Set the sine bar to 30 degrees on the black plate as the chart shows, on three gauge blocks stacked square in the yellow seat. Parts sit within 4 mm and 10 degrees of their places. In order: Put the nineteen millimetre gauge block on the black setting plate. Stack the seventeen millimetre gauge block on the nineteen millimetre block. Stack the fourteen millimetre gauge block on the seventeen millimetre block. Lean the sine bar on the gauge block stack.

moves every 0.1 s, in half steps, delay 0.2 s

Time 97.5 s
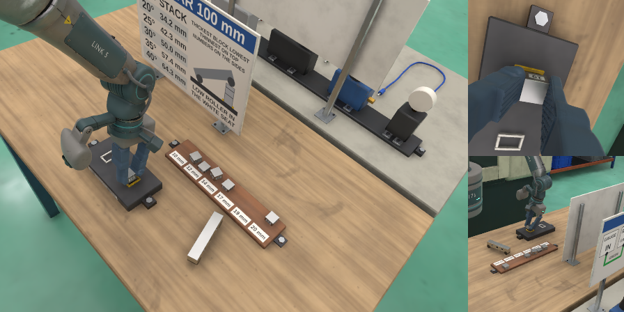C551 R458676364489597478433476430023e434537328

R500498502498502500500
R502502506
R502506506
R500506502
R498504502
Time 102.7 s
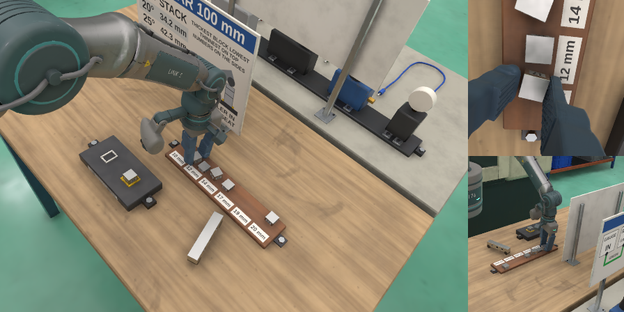C551 R494683388493600495419492442024e450563329

R498492498
R498482500
R498472500
R496464498
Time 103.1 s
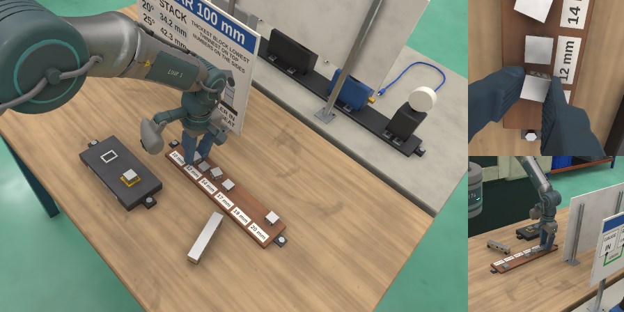C551 R494682388493600496419492442023e450562329

R490456494
R478448488498498500500
R458448477498494500500
R437458463498488500500
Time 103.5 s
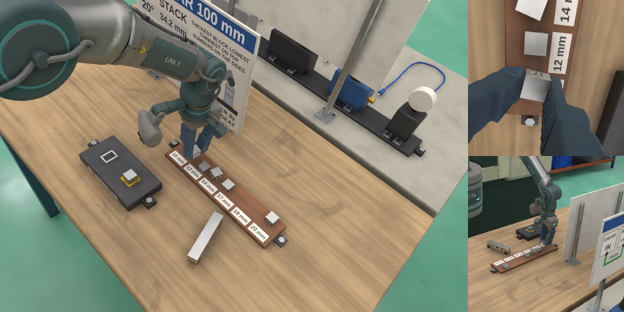C551 R492674387493600496420492441023e448554327

R421472453498484502500
R411484449498484502500
R411492447498484502500
R413496449498486502500
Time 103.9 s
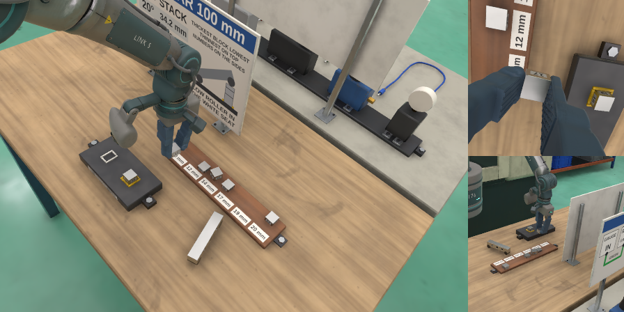C551 R474668376494600494427492432023e440537324

R423504455498488502500
R439516463
R458522475
R478520488500498502500
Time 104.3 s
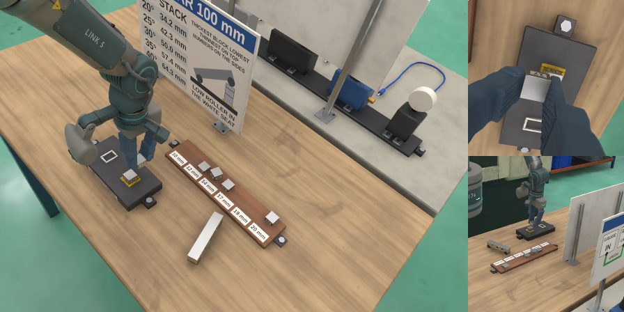C551 R459670367494600493432491427023e433529322

R492512494
R498504498500500500500
hold
hold
